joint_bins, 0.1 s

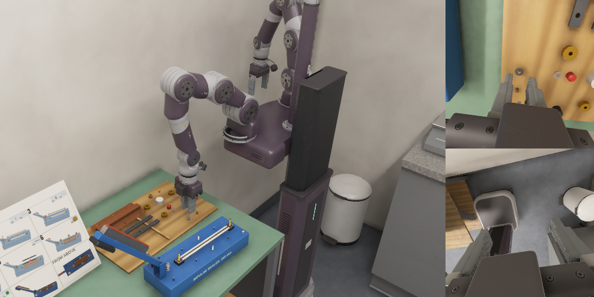R joints 20 8 10 135 0 27 -20, 304 -279 252, 0 0 -100, 0 -100 0, 94. L joints 80 49 10 137 1 -16 5, 98 416 66, 0 -1 -100, 100 -6 0, 23. Torso joints 780. Base. Camera -810 1410 1127, 52 -68 -51, -77 -63 5

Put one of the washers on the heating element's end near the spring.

128 128 128 128 128 128 128 255 128 128 128 128 128 128 128 63 128 128 128 128
